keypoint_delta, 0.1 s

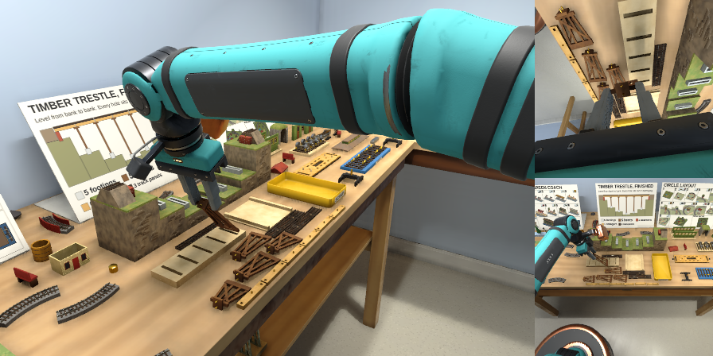R -111 299 630, 16 94 30, -88 0 48, 33. Base. Camera 445, 0 38 92, 100 1 0

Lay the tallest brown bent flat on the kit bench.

R488521442509488529517487524 B500500500
